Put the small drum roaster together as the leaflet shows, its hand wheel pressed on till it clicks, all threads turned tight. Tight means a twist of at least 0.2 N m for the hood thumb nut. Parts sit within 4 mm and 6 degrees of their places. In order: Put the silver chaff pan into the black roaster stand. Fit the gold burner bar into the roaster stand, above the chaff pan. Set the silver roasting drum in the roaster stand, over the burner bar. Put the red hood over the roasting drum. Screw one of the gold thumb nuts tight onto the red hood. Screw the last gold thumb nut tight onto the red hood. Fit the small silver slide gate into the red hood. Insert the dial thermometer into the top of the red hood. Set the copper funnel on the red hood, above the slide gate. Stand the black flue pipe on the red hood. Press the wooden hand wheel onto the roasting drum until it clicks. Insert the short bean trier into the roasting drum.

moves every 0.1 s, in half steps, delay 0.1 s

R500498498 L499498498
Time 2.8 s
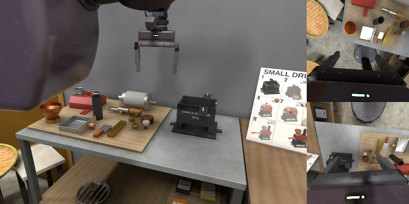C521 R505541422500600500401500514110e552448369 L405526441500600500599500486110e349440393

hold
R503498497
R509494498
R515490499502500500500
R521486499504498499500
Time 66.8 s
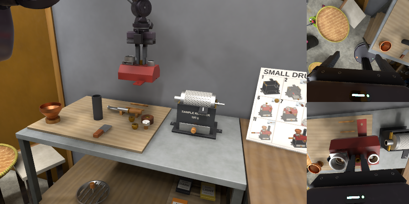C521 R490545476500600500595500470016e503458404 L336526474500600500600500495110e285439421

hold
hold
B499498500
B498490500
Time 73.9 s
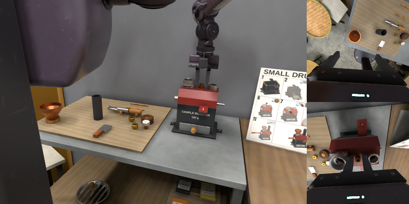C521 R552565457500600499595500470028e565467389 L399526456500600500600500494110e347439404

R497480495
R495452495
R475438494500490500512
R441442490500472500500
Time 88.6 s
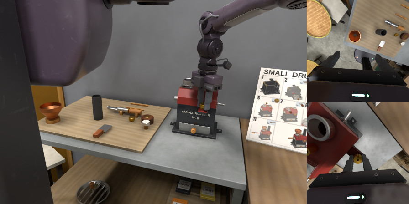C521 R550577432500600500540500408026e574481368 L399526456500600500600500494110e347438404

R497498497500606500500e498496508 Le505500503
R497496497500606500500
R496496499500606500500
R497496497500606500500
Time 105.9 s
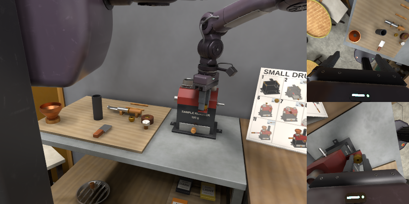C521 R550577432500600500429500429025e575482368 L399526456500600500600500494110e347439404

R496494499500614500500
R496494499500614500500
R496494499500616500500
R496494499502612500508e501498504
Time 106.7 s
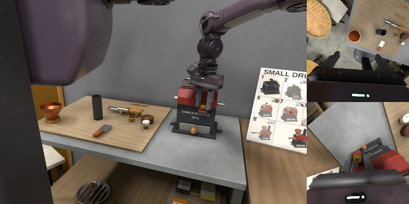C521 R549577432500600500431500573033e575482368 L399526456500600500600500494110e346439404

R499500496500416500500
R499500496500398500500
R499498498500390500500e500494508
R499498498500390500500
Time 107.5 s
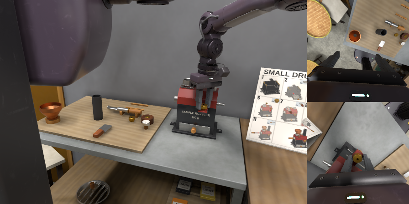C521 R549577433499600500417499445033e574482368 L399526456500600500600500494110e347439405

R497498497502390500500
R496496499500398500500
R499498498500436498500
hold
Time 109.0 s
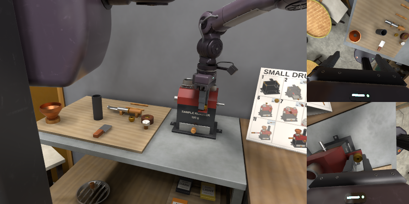C521 R549577433500600500441500419026e574482368 L398526456500600500600500494110e347439404

R503502497500570500500
R501502494500560500500
R501502494500560500500
R501502494498560500500
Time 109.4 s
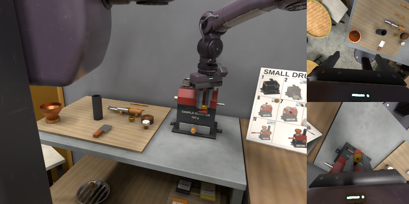C521 R550577433500600500406500465026e575482368 L398526456500600500600500494110e347438404

R501502494498554500500
R499502494500536500500
hold
hold
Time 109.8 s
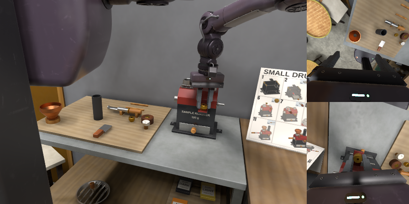C521 R550577432500600500400500501026e575482367 L399526456500600500600500494110e347438404

R499504496498526500500
R499506496498544500500e499496512
R499504496498532500500
hold
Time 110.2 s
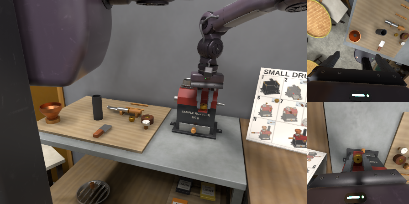C521 R550577432500600500402500517026e575482368 L399526456500600500600500494110e347438404

R499504496500504500500
hold
R499504498500506500500
R499504496500524500500
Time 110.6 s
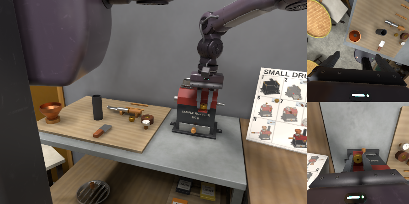C521 R550577432500600500403500523026e574482368 L399526456500600500600500494110e347438404

R497504495500540500500
R497504495500530500500
hold
hold
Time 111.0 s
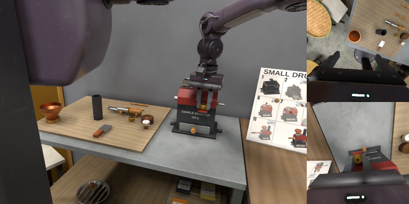C521 R550577432500600500409500541025e575482368 L399526456500600500600500494110e347438404

R497504497500526500500
R497504497500546500500
R497504495500534500500
hold
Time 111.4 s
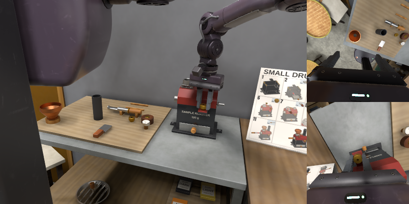C521 R550577432500600500417500556025e575482368 L399526456500600500600500494110e347438404

hold
R495502497498526500500
R495502497498546500500
R495502497500534502500
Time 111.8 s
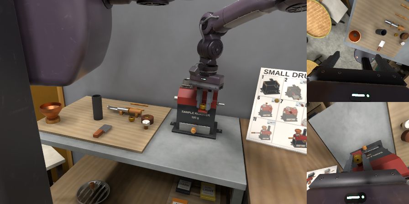C521 R550577432500600500424500565026e574483368 L399526456500600500600500494110e347438404

hold
R497500497500506500500
hold
R497500497500502500500
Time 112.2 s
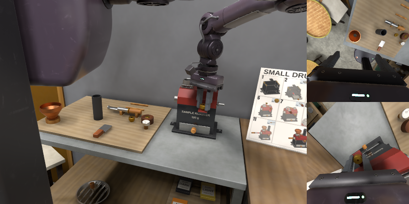C521 R550577432500600500434500575026e575483368 L399526456500600500600500494110e347438404

R497500497500502500511
hold
hold
hold
hold
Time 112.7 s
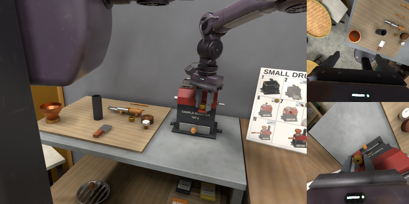C521 R549578432500600499435500576037e575483368 L399526456500600500600500494110e347438404

hold
R498494500
R494470501500498500500
R482446506500492500503
R448454521500480500500e490486541 Le503500503
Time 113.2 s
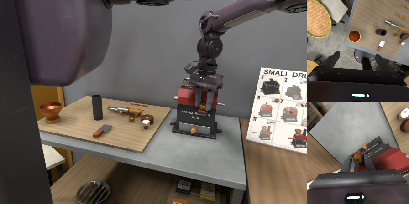C521 R549575432500600499434500575037e575482368 L399526456500600500600500494110e347438404

R413478537500468500500e481488574
R396492548500462498500e468492593
R390498548500460500500e457492599
R393498547500458500500
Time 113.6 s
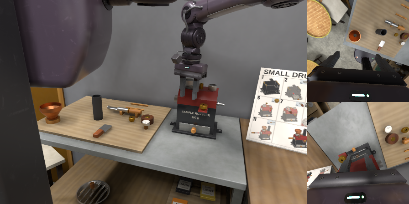C521 R533569440500600500420500559040e570480381 L399526456500600500600500494110e347439404

R393498547500458500500e439484597
R393502547502458500500e429482592
R395508545502460500500e423494585
R405536539500460500500e425514575
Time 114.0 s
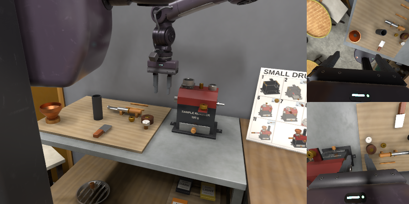C521 R509569451500600500405500531040e557477401 L399526456500600500600500494110e347439404

R416562536500458500500e423528568
R424578534501458502500e421536558
R431580531501460502500
R443566526502468500500
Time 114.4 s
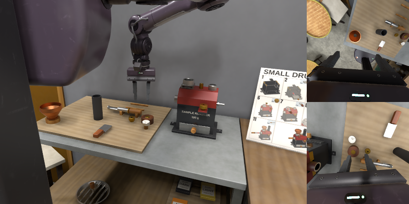C521 R489582460500600499400500499040e540482416 L398526456500600500600500494110e347438404

R457550517502476500500
R478526507502486500500
R496508499
hold
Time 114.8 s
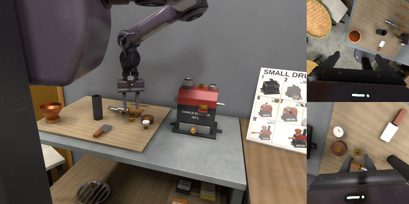C521 R479593464500600500402500480040e528488421 L398526456500600500600500494110e347438404

hold
hold
hold
R502500499
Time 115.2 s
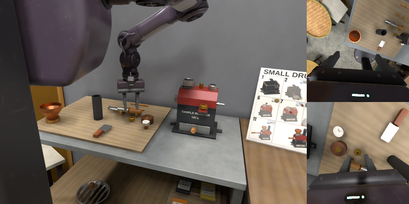C521 R479593464500600500402500480040e528488421 L398526456500600500600500494110e347438404

R505500497
R505500497
hold
hold
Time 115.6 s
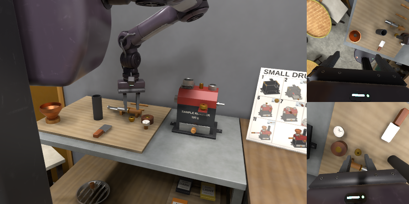C521 R480593464500600500402500480040e529488421 L398526456500600500600500494110e347438404

hold
R500520500
R500540500500498500500
R500546498
R500542500
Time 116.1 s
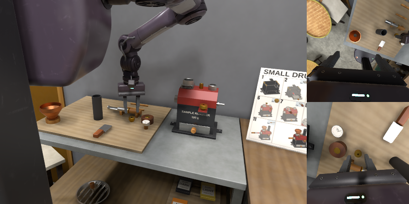C521 R480598465500600500402500479040e527491421 L398526456500600500600500494110e347438404

R500536498
R501524496
R501512496
hold
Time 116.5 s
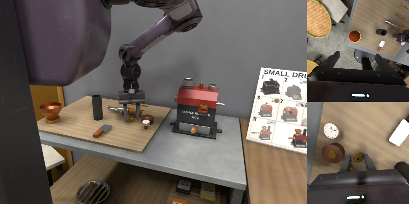C521 R479606465500600500402500479040e525496421 L398526456500600500600500494110e347438404

hold
R501498496500500500460
hold
R500498498
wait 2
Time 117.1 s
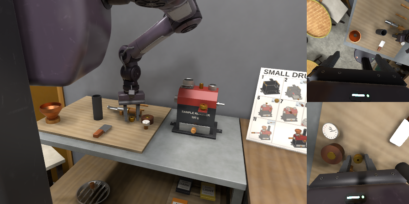C521 R479607465500600500402500479040e524496421 L398526456500600500600500494110e347438404

hold
hold
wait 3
R502470499500498500500e501476504
R509438498500494500500
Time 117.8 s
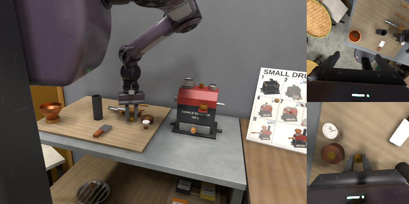C521 R479607465500600500402500479024e524496421 L398526456500600500600500494110e347438404

R526414502500484500500
R543404502500472500500
R552398506500464500500
R556398507498462500500
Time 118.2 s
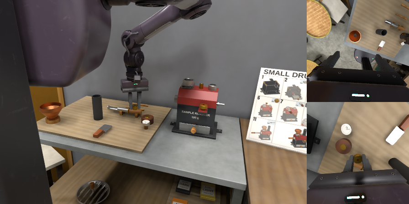C521 R484590466500600501406500467024e532484420 L398526456500600500600500494110e347439404

R554398504498462500500e534434477
R554398504500462500500e528436476
R556398505500462500500e525440473
R560404506500460500500
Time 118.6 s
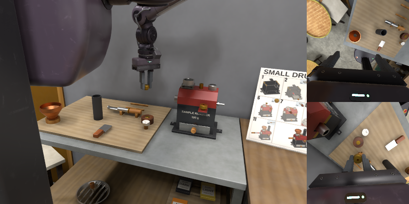C521 R497567467500600500420500440024e541470414 L398526456500600500600500494110e347438404

R580434508500460498500
R600466513500460498500
R609486515498460500500
R615496517500460500500e514492485
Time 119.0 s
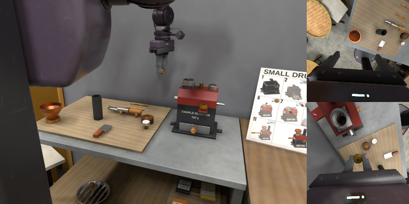C521 R514552470500600500442500419024e548461407 L398526456500600500600500494110e347439404

R614506514500460500500e511496488
R610514513500460498500e505506497
R604534512502460499500e503524507
R598550511502460499500e501542515
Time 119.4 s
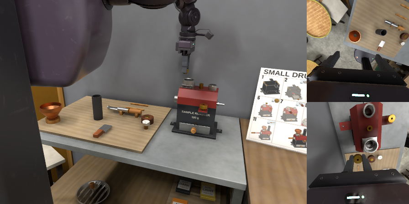C521 R540553474500600499469499405024e552461403 L399526456500600500600500494110e347439404

R594558512500462498500e495554519
R586558510500466498500e488562526
R556558507500476500500e486558525
R524552502502488500500e488550518
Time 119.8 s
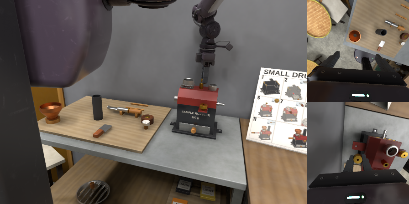C521 R561566477500600500497500400024e552472406 L399526456500600500600500494110e347439404

R505530497502494499500
hold
R495496497500500500500
hold
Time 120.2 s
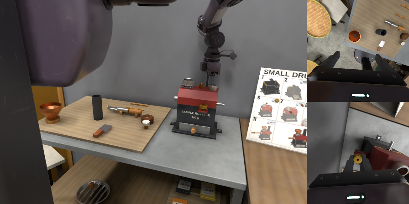C521 R565574477500600500503500400024e552478407 L399526456500600500600500494110e347439404

hold
hold
hold
R495496495
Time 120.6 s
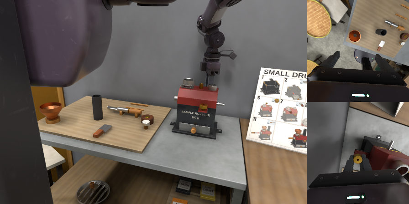C521 R565573477500600500503500400024e551478407 L399526456500600500600500494110e347439404

hold
hold
hold
hold
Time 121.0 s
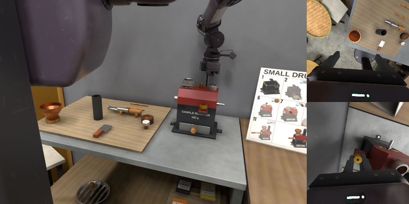C521 R564573477500600500503500400024e551478407 L399526456500600500600500494110e347439404

R497500495
R497504495
R497506495
R497508497
R497508497
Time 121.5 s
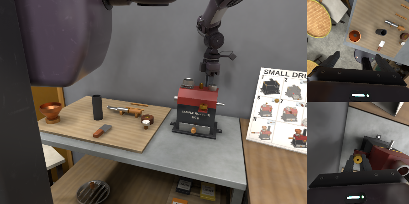C521 R564574477500600500503500400024e551478407 L399526456500600500600500494110e347439404

R497508495
hold
R497500495
hold
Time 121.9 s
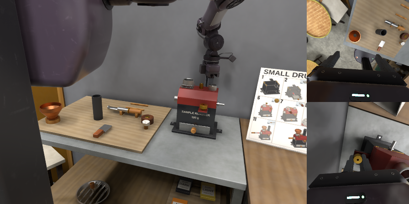C521 R564576477500600500503500400024e551479407 L399526456500600500600500494110e347439404

hold
R497500495500546500500
R497500495500592500500
R497500495500608500500
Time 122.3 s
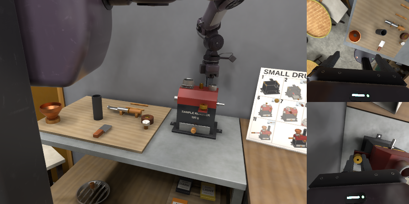C521 R564576477500600500489500401024e551480407 L399526456500600500600500494110e347439404

R497500495500610500500
R497500495500610500500
R497500495500608500500
R497500495500608500500
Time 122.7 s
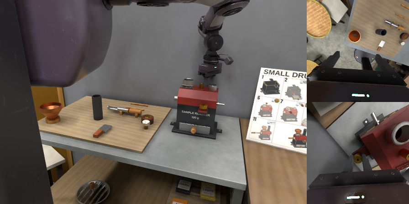C521 R564576477501600500419500441024e552484407 L399526456500600500600500494110e347439404

R497500493500610500500e492508506
R497500493500610500500
R497500493500608500500e492502508
R497500493500608500500
